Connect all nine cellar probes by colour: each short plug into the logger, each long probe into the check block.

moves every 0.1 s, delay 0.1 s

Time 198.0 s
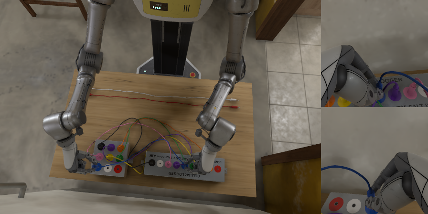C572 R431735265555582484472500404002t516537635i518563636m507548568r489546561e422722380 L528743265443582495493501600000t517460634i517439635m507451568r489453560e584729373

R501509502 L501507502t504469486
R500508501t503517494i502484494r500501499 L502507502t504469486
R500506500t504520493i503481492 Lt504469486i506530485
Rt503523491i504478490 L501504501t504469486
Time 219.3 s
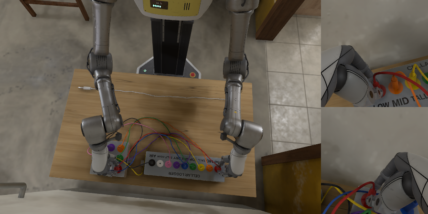C572 R454740263532594489473498404000t517540633i518564636m507549568r489546560e433722375 L563746262467594496493502600000t517459633i517438635m507451568r489453560e586728372

R500498499t505538480 L500499499t505463480
R500496500t505539480 L500497500t505463480
R500495500t505539479 L500496500t505462480
Rt505539479 Lt505462480
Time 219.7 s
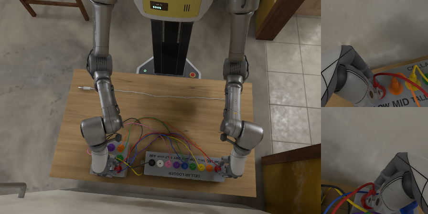C572 R454740262532594491473500404000t517539634i517563636m507549568r489546560e433722374 L563746262468595497493501600000t517459633i517438635m507451568r489453560e586728371

Rt505539479 Lt505462480
Rt505539479 L501497501t505462479
Rt505539479 Lt504465483i507536481
R500498501t504533484i507465482m500500502r500500501 L501498501t502483494i503517494
R500500500t501515494i503483493r500498505 L500501501t500501500i499500500
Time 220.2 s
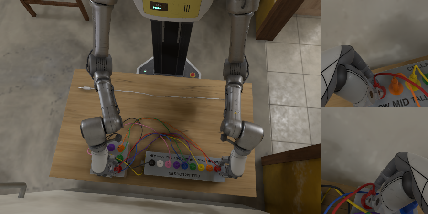C572 R454740262532594491473500404000t517539634i517563636m507549568r489546560e433722374 L563746262468595498493500600000t517460634i517438635m507451568r489453560e586728371

Rt499497500i500502499m500497508r500500507 Li500499500
R500500501t499493501i499507500m500499506r500498509
R500493501t499492501i499508500m500500505r500499506 L501494501t500500499i500500499
R499482501i498507500m500500502 L501484501t500501499i500499499
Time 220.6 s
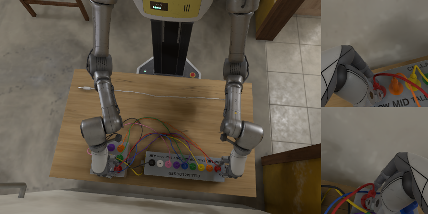C572 R454740262532594491473500404004t516535634i517566635m507546574r489545568e433722374 L563746262468595497493501600002t517462634i517436636m507451568r489453560e586728371

R496472503t500498500i500502500m500500502 L502475501t499505499i499495499m500501502r500501502
R493468506i500499500m499500502 L504470503500500499500t499506500i499494500m500499504r500502505
R488467512501499505500t500501500m499500502 L508468507500501494500t499504501i499497500m500501507r500501506
R482467520502498511500m500500502 L511466512500501488500m499501504r500501506
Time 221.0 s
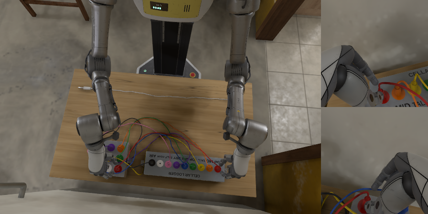C572 R452730263532594491473500404012t515530634i517571635m507547577r489544571e432720372 L564737262468595497493501600008t516466633i517432635m507452570r489454562e587726369

R479474530503498515500m500500502 L512471520501502484500m499503505r500501505
R477484538504498517500m500500502 L513479528501502483500m500502504r500502504
R477494544504497518500 L512488534501502483500t500499500r500501503
R478501546504497518500 L510496538501502483500m500500502
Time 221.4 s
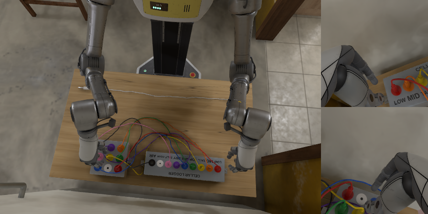C572 R443720275513599494475498403011t515531635i517570635m507547579r489544571e424718374 L570726270488599497495502600009t516468634i516431635m507455577r489456569e592725367

R480506547504497518500 L508502539501503483500m500499502
R481510547504498517500e476504529 L507506540501503483500
R481512547504498517500 L506508540501502483500
R481513547504497518500 L505510540501502483500m499499501
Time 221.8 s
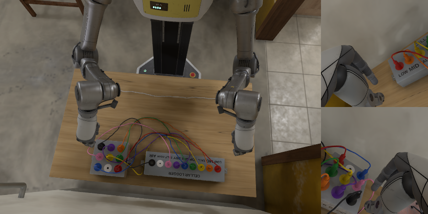C572 R434721294488599499479496402011t515531635i517570635m507546580r489544571e414721386 L575726285512599497499503600008t516467634i516431635m507454579r489456571e598727376

R482515546504497518500 L505511539501502483500
R482516546504498518500 L506512539501502483500
R482517546504498518500 L506513539501502483500
R481518546504498517500 L506514539501502483500
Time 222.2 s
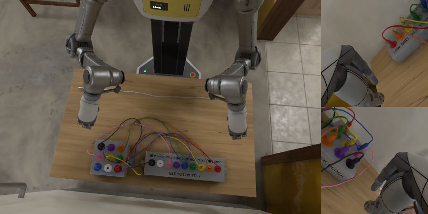C572 R425727313463593502484496401011t515531635i517570635m507546580r489544571e406722401 L579729301536593496502503600009t516467634i516431635m506453580r489456571e604729388

R481519545504498517500e478494539 L506515539501503483500
R481520544504498518500 L507515538501502483500
R482521541504498517500 L508517536501502483500
R484521537504498515500 L508519534501502484500e515496526
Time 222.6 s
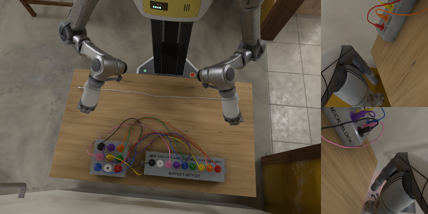C572 R416734332441580505488497401011t515531635i517570635m507546580r489544571e397720418 L582735317558582494506502600009t516467634i516431635m506453580r489456571e610730401

R487522531503498513500 L507521529501502486500e514495524
R489523525502499510500 L506522522500501488500e509496519
R492522517501500506500 L504522515500500492500
R495521510 L503520509i501500500
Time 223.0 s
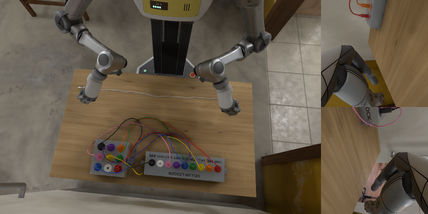C572 R410743346426567506491499400011t515531635i517570635m507546580r489544571e392717432 L586743329573568492510501600009t516467634i516431635m506453580r489456571e616728411

R498514505 L501513504
R500506502 L501506501
Li499500500
hold
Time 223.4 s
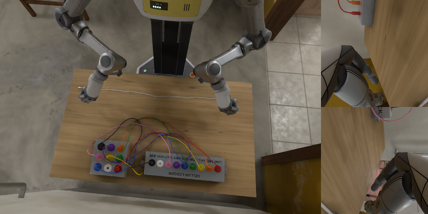C572 R409749348425566507491499400011t515531635i517570635m507546580r489544571e392716436 L587749331575565493509500600009t516467634i517431635m506453580r489456571e616728414

L500499501
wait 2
R501499500
hold
R501499501
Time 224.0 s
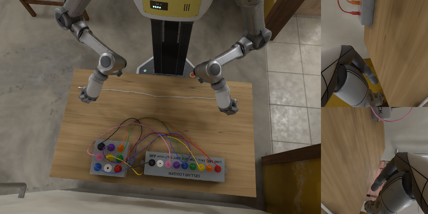C572 R409749348425566507491500400011t515531635i517570635m507546580r489544571e393716436 L587749331575565493509500600009t516467634i517431635m506453580r489456571e616728415

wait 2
B498500500
B488500500
B474500500
B465500500
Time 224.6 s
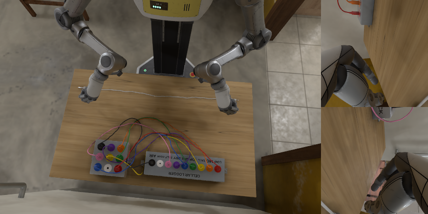C572 R409750349425566507491500400011t515531635i517570635m507546580r489544571e393717437 L587749332575566493509500600009t516467634i517431635m506453580r489456571e617728416

B467500500
B478500500
Li500501500
hold
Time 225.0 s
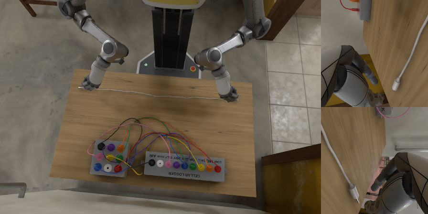C572 R411748364425566506491499400011t515531635i517570635m507546580r489544571e394716450 L589748348575565492509501600009t516467634i517431635m506453580r489456571e618728429

hold
hold
hold
hold
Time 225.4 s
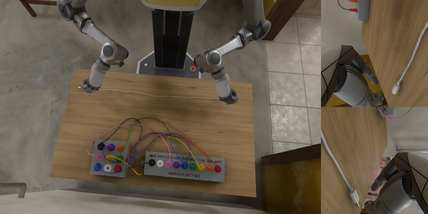C572 R410750361425566507491500400011t515531635i517570635m507546580r489544571e394717450 L588749344575565493509500600009t516467634i517431635m506453580r489456571e618728428

hold
hold
hold
hold
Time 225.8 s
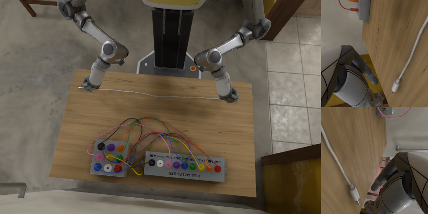C572 R410749362425566507491500400011t515531635i517570635m507546580r489544571e394717450 L588749345575565493509500600009t516467634i517432635m506453580r489456571e618728429

R502509502500499505500 L501510501499500495500
R503520501501498510500 L501520500499501491500
R502523500501498508500 L500523500500501492500
R501519499500499504500 L500520500500500496500
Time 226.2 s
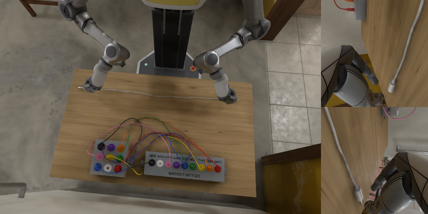C572 R411753362421560506492500400011t515531635i517570635m507546580r489544571e396718449 L589753345579560492510500600009t516467634i517432635m506453580r489456571e617728429

R501514500 L500515500
R501509501 L500510501
R500504502500500500500
hold
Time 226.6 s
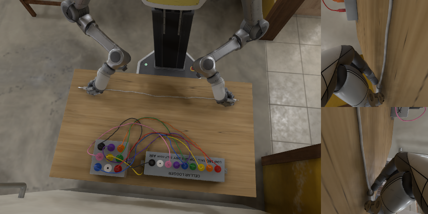C572 R411760362418557506493500400011t515531635i517570635m507546580r489544571e398719449 L589760345582557492510500600009t516467634i517432635m506453580r489456571e616729429

L501501501t500497499i500503499
Lt500493498i501507498m500500498r500500498
Ri500499500 Lt501488497i502511497m500500496r500500497
Lt501487497i502511497r500500497
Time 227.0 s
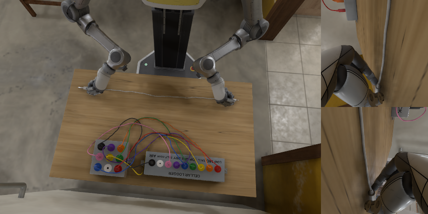C572 R411760362418557506493500400011t515531635i516571635m507547580r489544571e398719449 L589760345582557492510500600005t516465633i517435634m506453579r489456570e616729429

Rt500503500i500498500 Lt500489497m500500497r500500497
Rt501506500i500495500 Lt500490497i501508498m500500497r500500497
Lt500490497m500500497r500500497
Rt501507500i501494500 Lt500489497m500500497r500500497
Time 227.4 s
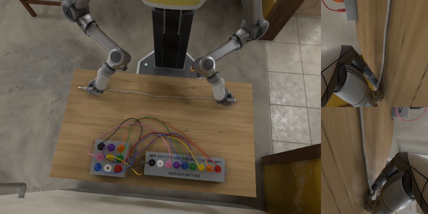C572 R411760362418557506493500400009t515533635i516568636m507547580r489544571e398719449 L589760345582557492510500600000t517462633i517438634m507453574r489456566e616729429

R500501500t502508499i501494500 Lt500489497i501509497m500500497r500499497
Rt502509499i501494500 Lt501488497m500500497r500499497
Rt502509499i501493500 Lt501488497m500500497
Rt501505499i501495499 Lt501488496i502510497m500499497r500499498
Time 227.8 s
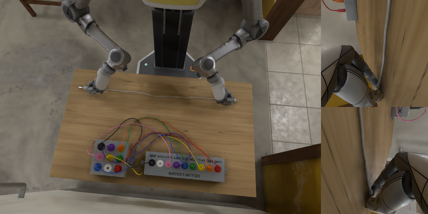C572 R411760362418557506493500400004t516536636i517565637m507547580r489544571e398719449 L589759345582557492510500600000t517462634i517438634m507453571r489455562e616729429

Rt501510497i501490497m500500499r500500499 Lt501488496
Rt502516494i503485494m500500497r500500497 Lt501488496m500499498r499499499
R500500500t502519493i503483493m500500496 L500500500t501488496m500499499
R502495500t502518494i503484494r500500497 L498495500t501488496
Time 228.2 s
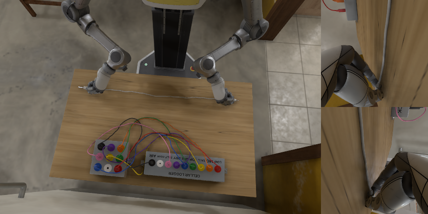C572 R411760362418557506493500400002t516537635i517563636m507547578r489544569e398719449 L589759345582557492510500600000t517461634i518438634m507452568r489454561e616729429

R505488498500500499500t502518494i503483494m500500497r500500497e499499494 L495488499500500501500t501488496r500499500e499501494
R508478494499500496500t502516495i503485495m500500497r500500497 L491479497500500504500t500491497i501508497e496502491
R509472490499501492500t501511497i501489497m500500497r500500497 L487472493500500508500t500495499i500504499e491503489
R509466485498502487500t501510497i501491497m500500497r500501497 L483467488500499512500t500497499i500503499m500500501e485506483
